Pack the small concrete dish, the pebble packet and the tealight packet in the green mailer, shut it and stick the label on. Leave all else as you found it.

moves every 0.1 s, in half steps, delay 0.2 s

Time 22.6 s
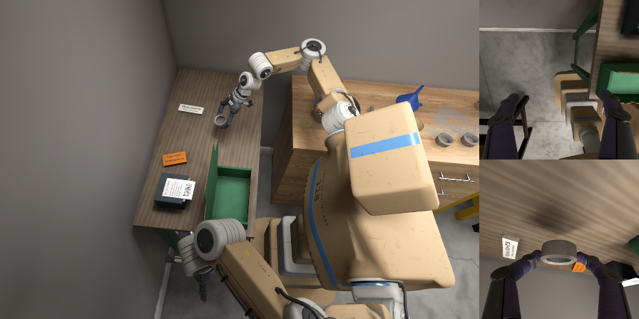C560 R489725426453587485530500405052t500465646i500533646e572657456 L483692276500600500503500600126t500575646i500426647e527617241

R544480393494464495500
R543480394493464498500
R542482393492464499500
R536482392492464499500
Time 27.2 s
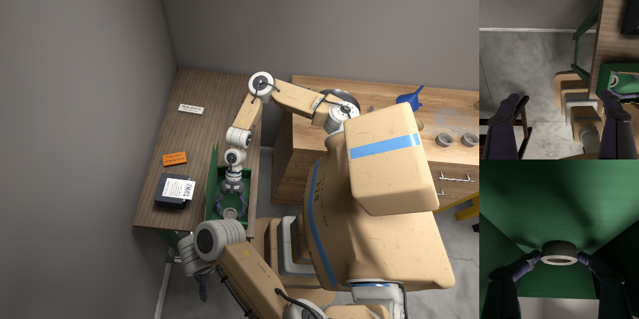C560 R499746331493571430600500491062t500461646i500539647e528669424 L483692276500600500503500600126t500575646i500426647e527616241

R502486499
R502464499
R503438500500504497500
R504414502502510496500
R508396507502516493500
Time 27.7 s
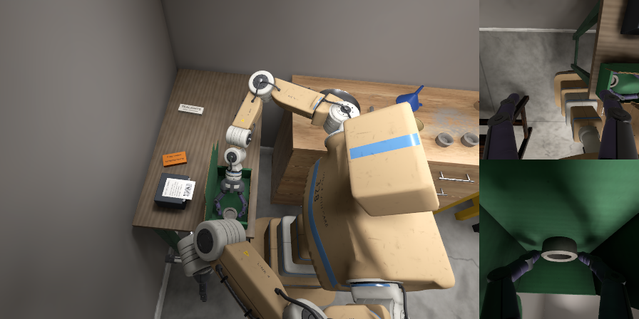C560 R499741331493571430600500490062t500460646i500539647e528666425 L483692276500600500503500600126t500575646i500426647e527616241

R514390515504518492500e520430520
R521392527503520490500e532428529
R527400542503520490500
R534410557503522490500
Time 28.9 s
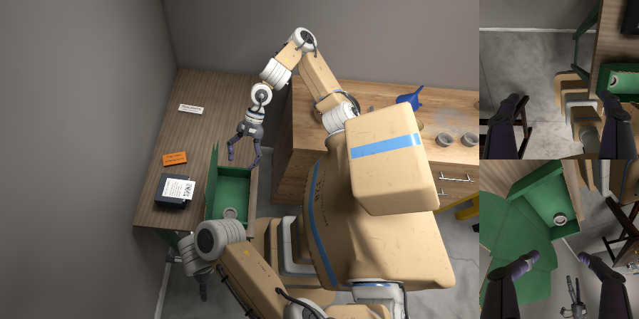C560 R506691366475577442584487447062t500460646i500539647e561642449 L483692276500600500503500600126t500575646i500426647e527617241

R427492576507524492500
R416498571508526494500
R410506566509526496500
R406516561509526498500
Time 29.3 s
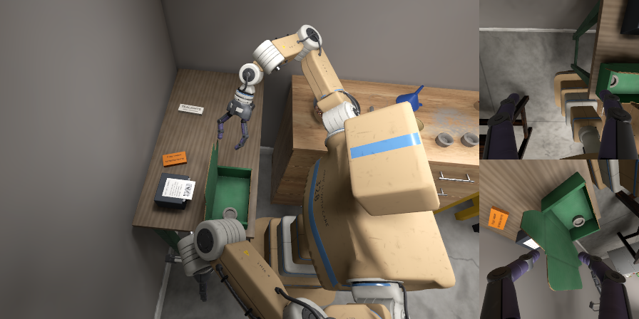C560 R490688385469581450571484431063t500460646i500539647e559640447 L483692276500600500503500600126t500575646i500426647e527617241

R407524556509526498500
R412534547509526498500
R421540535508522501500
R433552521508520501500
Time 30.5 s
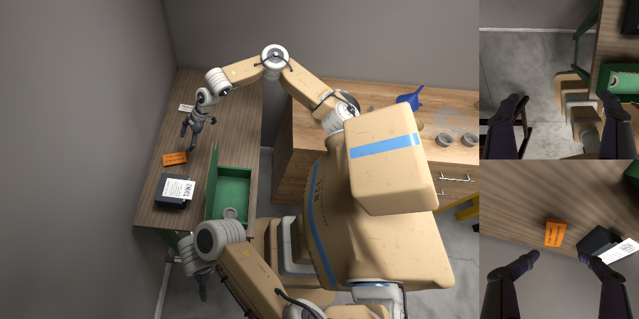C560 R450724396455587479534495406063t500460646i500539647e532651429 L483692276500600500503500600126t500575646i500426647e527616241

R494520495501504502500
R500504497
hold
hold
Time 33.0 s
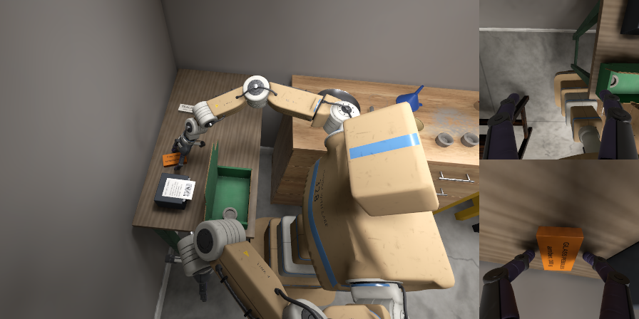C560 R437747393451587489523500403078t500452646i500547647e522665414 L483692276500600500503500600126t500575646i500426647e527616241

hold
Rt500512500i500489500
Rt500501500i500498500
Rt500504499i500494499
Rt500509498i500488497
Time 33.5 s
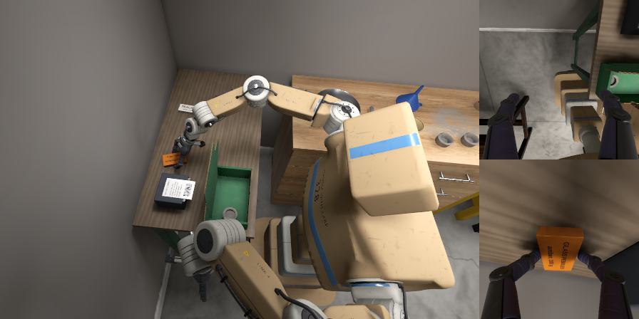C560 R437747393451587489523500403055t500465646i500536647e522665414 L483692276500600500503500600126t500575646i500426647e527616241

Rt500510498i500485497
hold
R504486499t500509499i500486498
R504470499501496502500i500487498
R509458506502492503500
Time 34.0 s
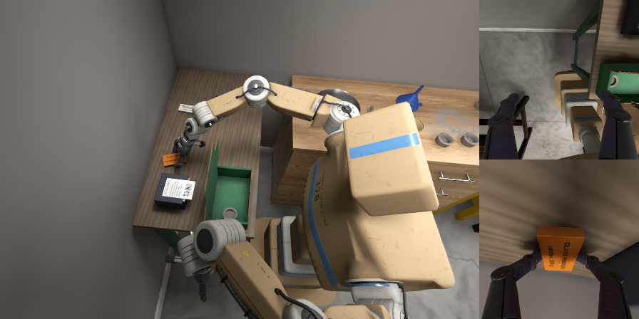C560 R437745393451587489523500403050t500467646i500533646e522664415 L483692276500600500503500600126t500575646i500426647e527616241

R521454517502488503500
R537464529502484503500
R555474536502482503500e540474563
R575478539504480505500
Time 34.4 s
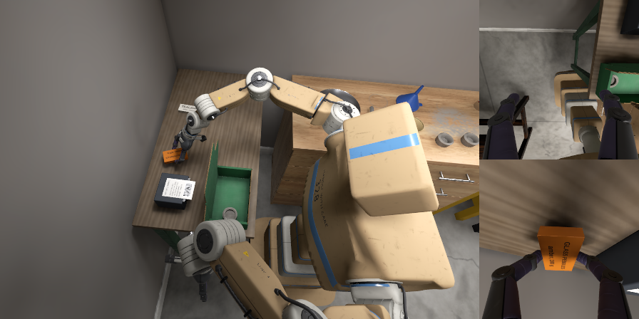C560 R441738396450586486530502405050t500467646i500533646e526659422 L483692276500600500503500600126t500575646i500426647e527616241

R592474535504478505500
R603470532504474505500
R610466529504472505500
R611464524504470505500
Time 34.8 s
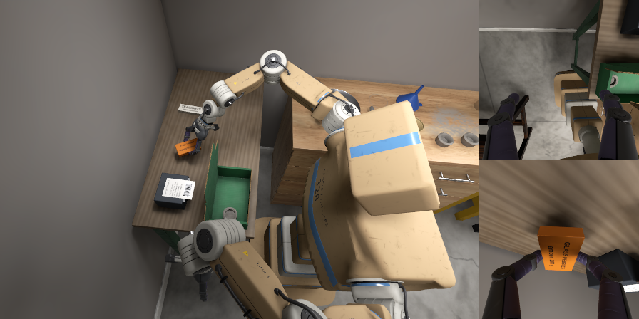C560 R461733405450584480547507412050t500467646i500533646e541655440 L483692276500600500503500600126t500575646i500426647e527616241

R613464520506470505500
R612462515505470504500
R610460509504470502500
R606458500506470501500
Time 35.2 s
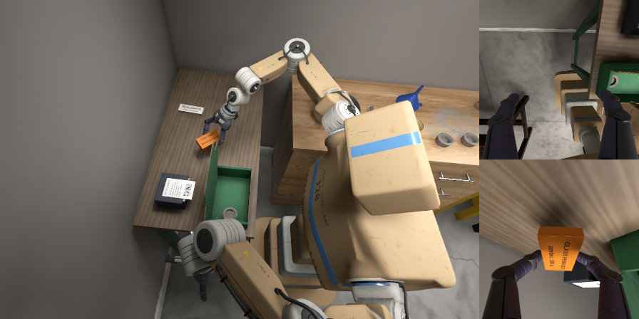C560 R484726409451583473563512424050t500467646i500533646e563655453 L483692276500600500503500600126t500575646i500426647e527616241

R602460488504470499500
R586462475503472498500
R568466461503476498500
R548470444503478498500
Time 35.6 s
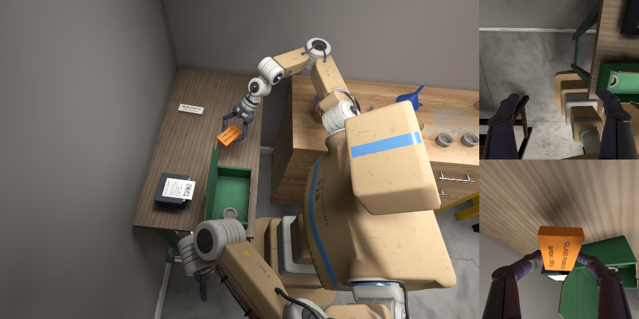C560 R503718406457583466577515438050t500467646i500534646e579659457 L483692276500600500503500600126t500575646i500426647e527616241

R533474425502478496500
R515478408502476493500e433456485
R500482394502472493500e410438471
R487490387500472493500
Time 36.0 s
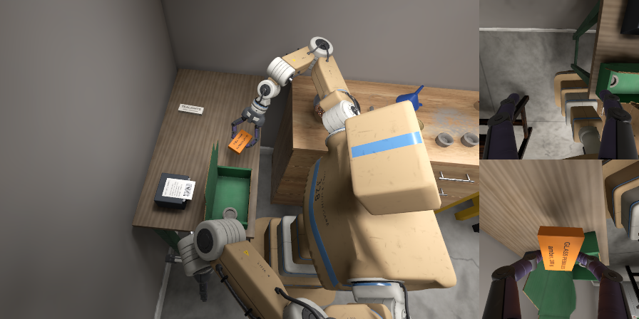C560 R509715393464585462585514450050t500467646i500534646e574655456 L483692276500600500503500600126t500575646i500426647e527616241

R477498384500472493500
R473510392498474491500
R471520406498478494500
R477530427496482495500
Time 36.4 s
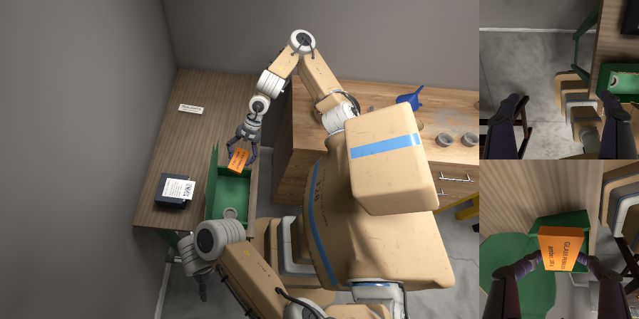C560 R505715370477587457594509468050t500467646i500534646e552644444 L483692276500600500503500600126t500575646i500426647e527617241

R483538445496484495500
R490532467498490497500
R496516485
hold
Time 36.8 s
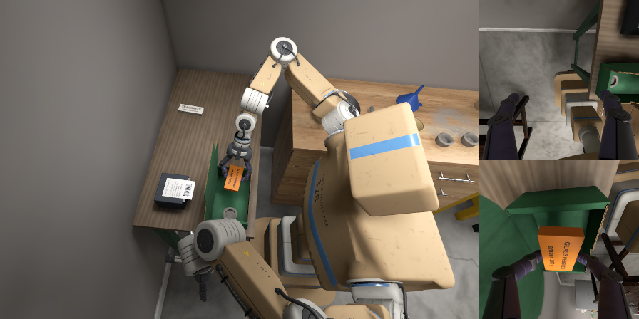C560 R501723358486587453598505479050t500467646i500534646e540646436 L483692276500600500503500600126t500575646i500426647e527617241

hold
hold
hold
hold
R500498500
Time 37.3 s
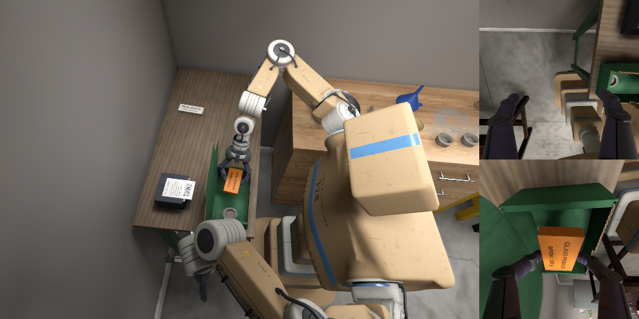C560 R501723358485587453598505479050t500467646i500534646e539646436 L483692276500600500503500600126t500575646i500426647e527617241

hold
hold
hold
R501518494499492498500e488506487
R500542490499486496500
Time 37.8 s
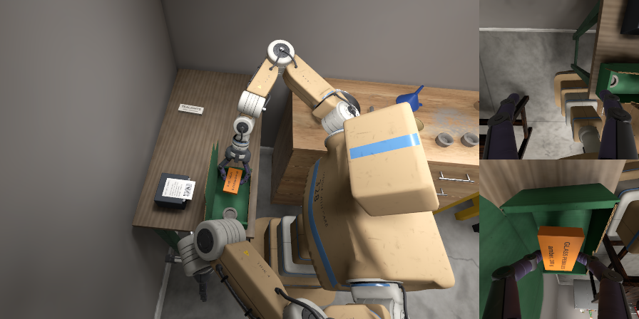C560 R501723358485587453598505479050t500467646i500534646e539646436 L483692276500600500503500600126t500575646i500426647e527617241

R497562490498484494500
R498570491496484495500
R501568494498490497500
R502556499
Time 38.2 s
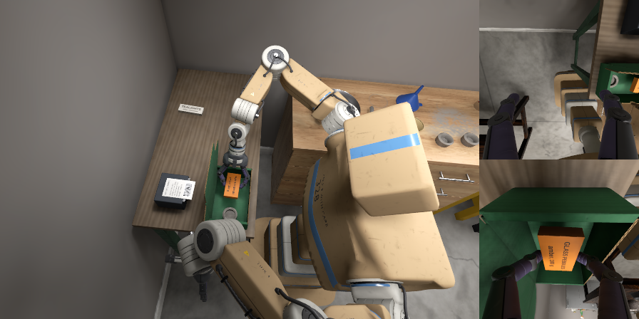C560 R500737356495587450600500491050t500467646i500534646e534653432 L483692276500600500503500600126t500575646i500426647e527617241

R502542499
R503526498
R503512498
hold
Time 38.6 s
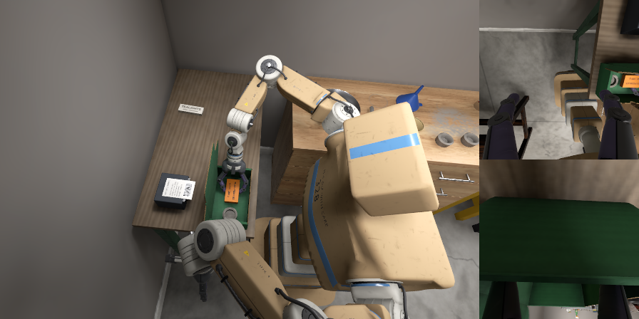C560 R500745356496587450600500491050t500467646i500534646e532659431 L483692276500600500503500600126t500575646i500426647e527617241

hold
Rt500505499i500493499
Rt500501500i500500501
R502498499t500498500i500502500
Rt500496500i500504500
Rt500496500
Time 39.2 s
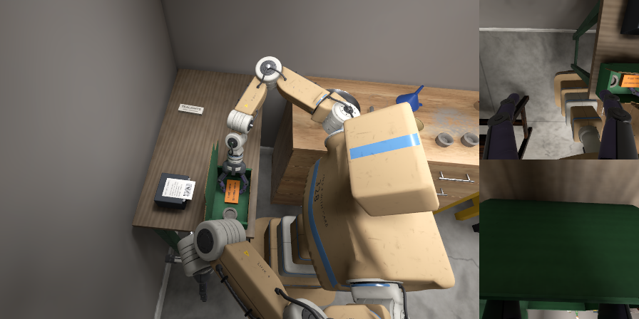C560 R500746356495587450600500491053t500466646i500536647e533659431 L483692276500600500503500600126t500575646i500426647e527617241

hold
Rt500498500
hold
R502486499
R502464499502504499500
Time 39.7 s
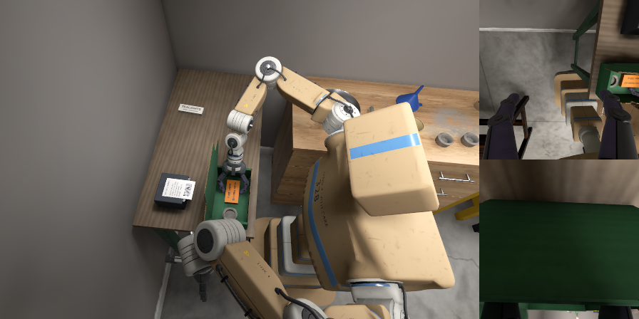C560 R500746356495587450600500491059t500462646i500538647e532659431 L483692276500600500503500600126t500575646i500426647e527617241

R503440498503510498500
R506420498505516496500e510444503
R508410501506522495500e512442499
R513414508506522495500e518446504
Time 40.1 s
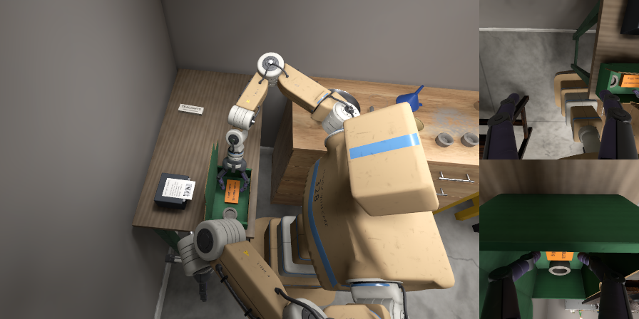C560 R501733356492588453598499482060t500462646i500538647e534652432 L483692276500600500503500600126t500575646i500426647e527617241

R522430516506522495500
R529446525506520495500
R532464539505520494500
R530480553505522494500
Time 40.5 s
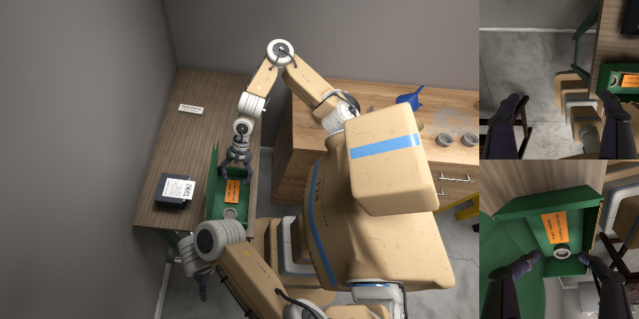C560 R504721360488590458595497468060t500462646i500538647e540643435 L483692276500600500503500600126t500575646i500426647e527617241

R518490567505524496500
R502496579506528498500
R487502588508532497500
R471504595508534497500e534506522
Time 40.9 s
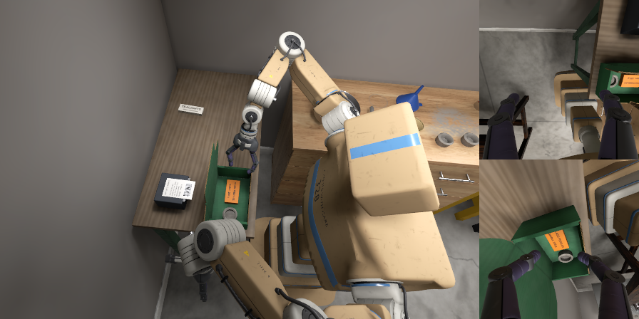C560 R507718373484591463588496452060t500462646i500538647e550643443 L483692276500600500503500600126t500575646i500426647e527617241

R460506593508536497500
R454506595508538497500
R453506591507538500500
R449506589507538502500
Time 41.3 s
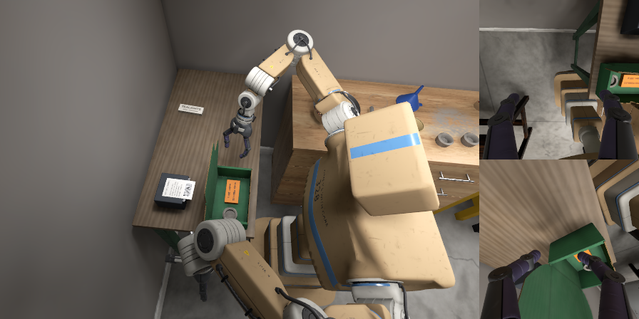C560 R499720394478593472572496431060t500462646i500538647e556645447 L483692276500600500503500600126t500575646i500426647e527617241

R448508590505540504500
R447508588505540504500
R445508590504540505500
R444510588505538506500e485502494
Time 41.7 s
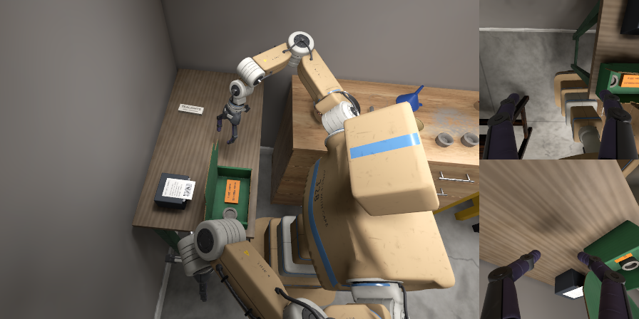C560 R488722413471594482550499413060t500462646i500538647e557648449 L483692276500600500503500600126t500575646i500426647e527617241

R442510592503538508500e480502490
R445510590502536509500
R445512590502536509500
R444514588503536510500
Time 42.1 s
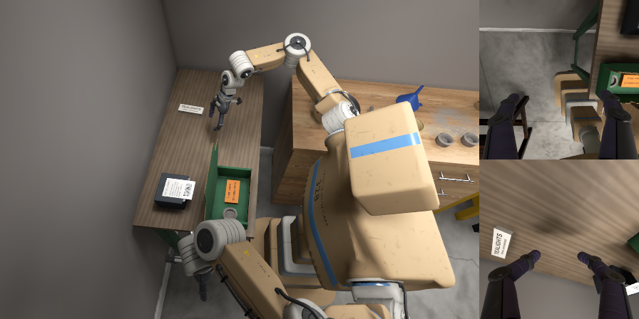C560 R474726435463592493522501402060t500462646i500538647e554649448 L483692276500600500503500600126t500575646i500426647e527617241

R445516582501532512500
R449518574501528512500
R456518561502524509500
R462520549502520509500
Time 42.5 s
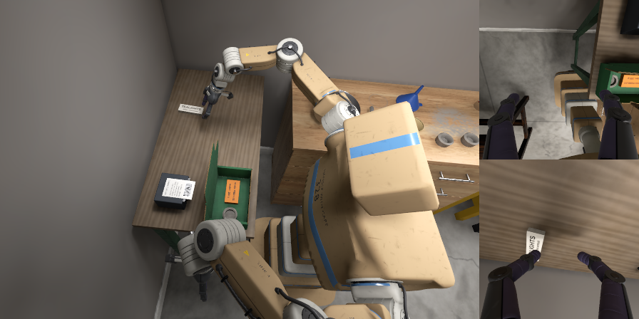C560 R463730453457590501500502400060t500462646i500538647e548652444 L483692276500600500503500600126t500575646i500426647e527617241

R475514529500514507500
hold
R499498498
hold
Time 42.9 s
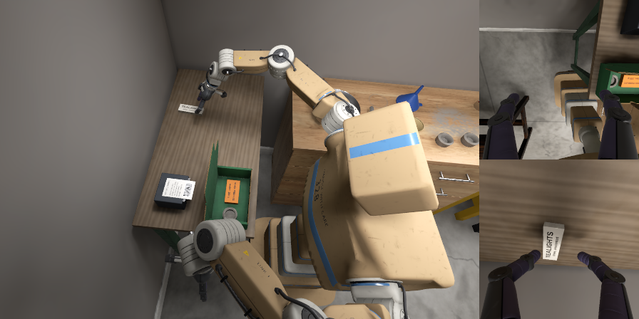C560 R459733459454589505492501400060t500462646i500538647e544656442 L483692276500600500503500600126t500575646i500426647e527617241

hold
R494508505501504504500t500497500i500503500
R485520514500510510500
R478532517500514513500
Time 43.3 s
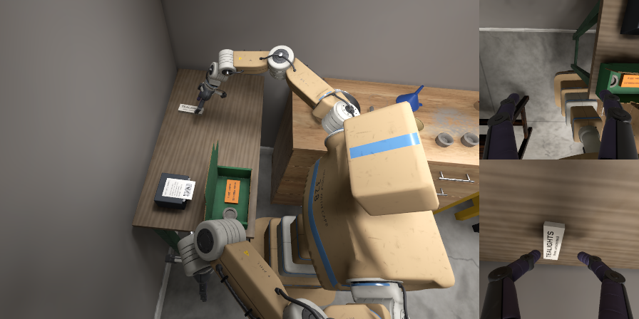C560 R458733459453588506491501400061t500461646i500538647e543657441 L483692276500600500503500600126t500575646i500426647e527617241

R474538515499516516500
R473540511
R476538508
R480528503501502502500
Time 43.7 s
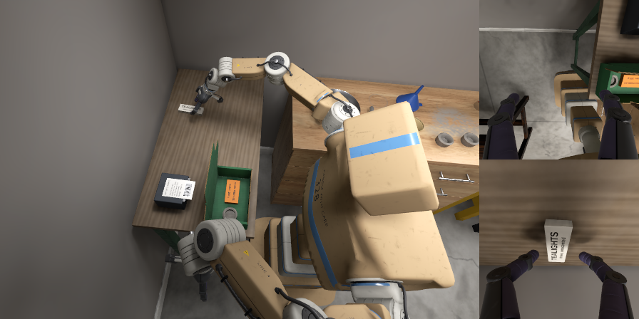C560 R451743463447584510482500402065t500459646i500541647e540664439 L483692276500600500503500600126t500575646i500426647e527617241

R488520501
R497508500
hold
R503496498
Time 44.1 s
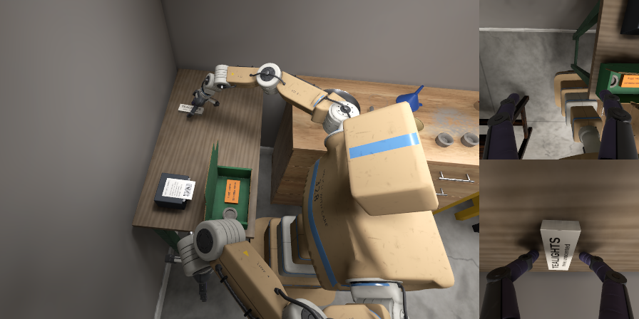C560 R448747464447584510481500402065t500459646i500541647e535669434 L483692276500600500503500600126t500575646i500426647e527616241

hold
hold
hold
hold
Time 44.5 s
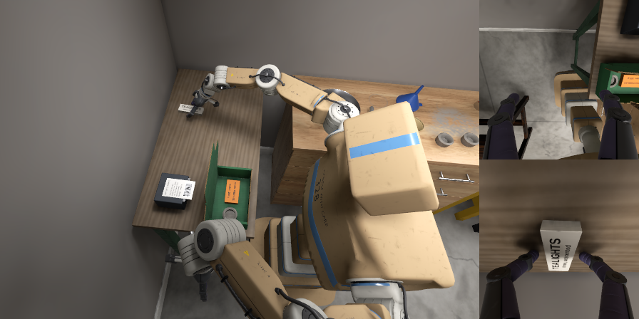C560 R448747464446584510481500402065t500459646i500541647e535669434 L483692276500600500503500600126t500575646i500426647e527616241

R506494495
R508494494
hold
hold
hold
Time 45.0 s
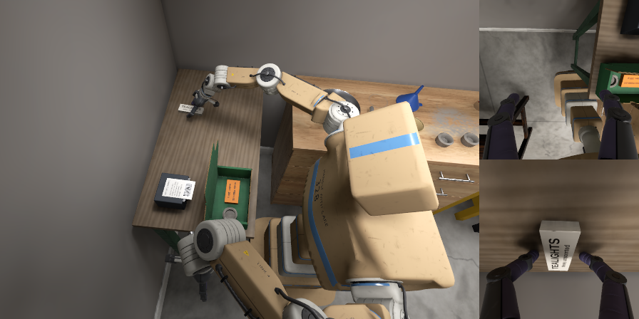C560 R448747464446584510481500402065t500459646i500541647e536669434 L483692276500600500503500600126t500575646i500426647e527617241

Rt500511500i500489500
Rt500512500i500488500
Rt500512500i500488500
Rt500501500i500498500
Rt500505499i500493498
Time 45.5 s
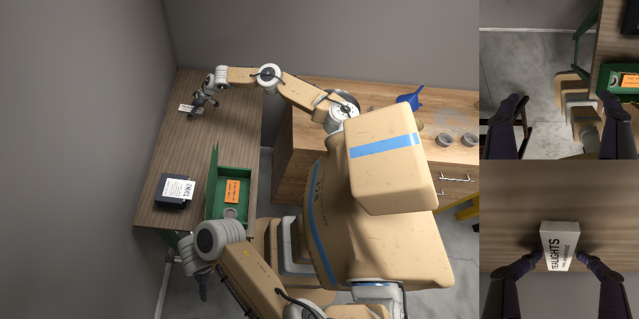C560 R448747463446584510481500402046t500469646i500532647e536669434 L483692276500600500503500600126t500575646i500426647e527617241

Rt500509498i500488497
R505486496500498500500t500511497i500486496
R506470495500496500500t500509498
R514454489499492498500i500487497
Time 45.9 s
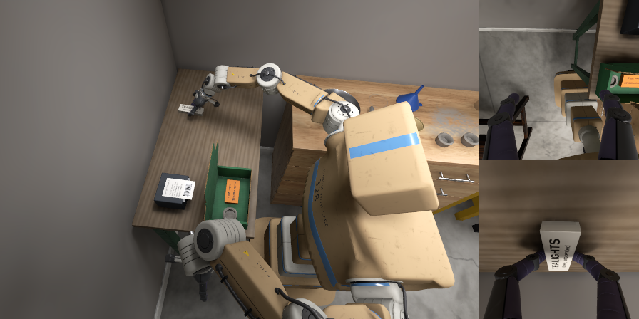C560 R448746463446584510481500402037t500473646i500527646e536668435 L483692276500600500503500600126t500575646i500426647e527617241

R526446478499486496500
R542444466498480494500
R558448451497474492500e549450538
R568452438497468492500
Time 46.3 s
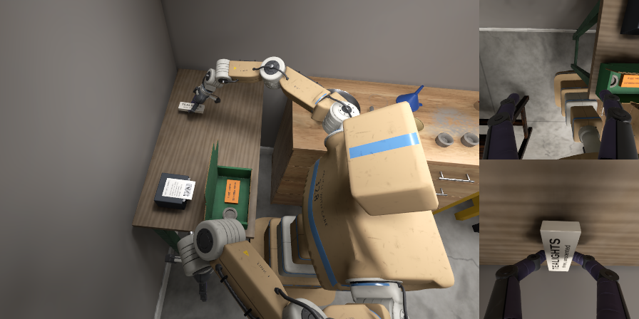C560 R452738461447585506488500401037t500473646i500527646e542661440 L483692276500600500503500600126t500575646i500426647e527616241

R578456428497466492500
R582458423497462492500
R582464420496460491500
R580470417495460494500
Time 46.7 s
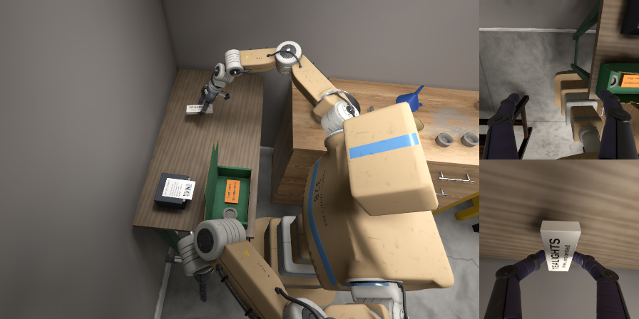C560 R468728446452587492514498401037t500473646i500526646e556653449 L483692276500600500503500600126t500575646i500426647e528617241

R579474415494460495500
R577480413495458496500
R576482412495458496500
R575484410496458498500
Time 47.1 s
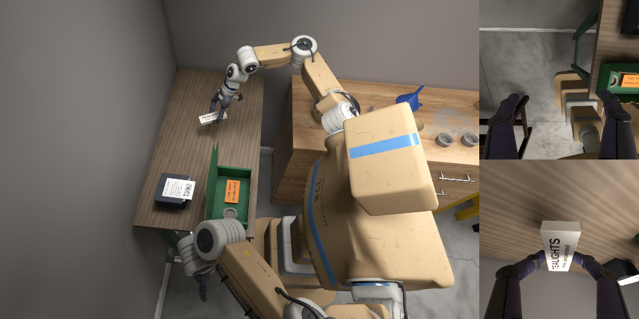C560 R482724431458588478537495407037t500473646i500526646e566654453 L483692276500600500503500600126t500575646i500426647e527617241

R574488409496458498500
R570488404494458499500e512496503
R566488402496460501500
R559486400497462502500
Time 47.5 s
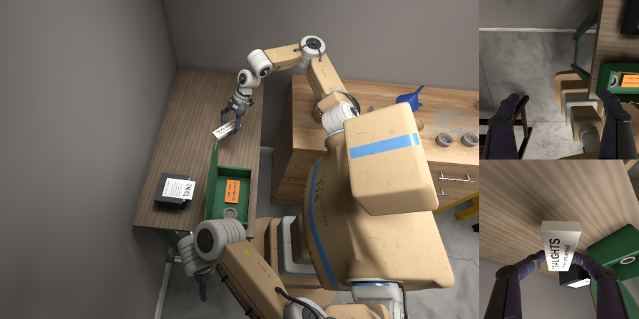C560 R497722413467588466563493422037t500473646i500526646e572655455 L483692276500600500503500600126t500575646i500426647e527617241

R551484396497462502500
R540480391497462502500
R528476391497464502500
R509470393497466502500
